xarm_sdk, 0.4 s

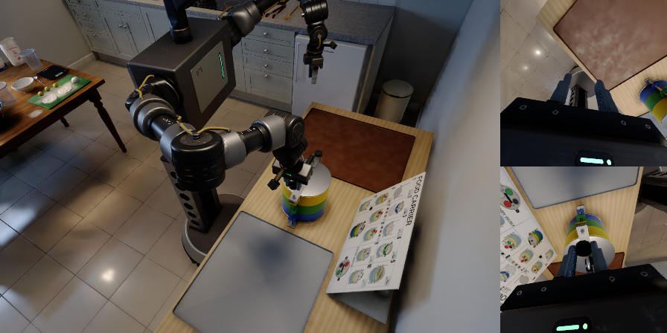R 507 -202 274, 2 20 -98, -100 9 0, 27. L 403 395 292, 0 0 -100, 49 -87 0, 45. Base. Camera 655 -761 1013, -31 59 -75, 91 40 -7
right.set_servo_cartesian([507.4, -201.9, 273.5, -179.9, 11.9, -95.0])
right.set_gripper_position(207)
left.set_servo_cartesian([403.1, 395.3, 291.9, 180.0, 0.0, 29.3])
left.set_gripper_position(346)
base.move(0.0, 0.0, 0.0)

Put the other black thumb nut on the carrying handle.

right.set_servo_cartesian([509.7, -193.0, 265.5, -179.9, 12.0, -95.1])
right.set_gripper_position(0)
left.set_servo_cartesian([403.7, 395.4, 291.7, 180.0, 0.0, 29.3])
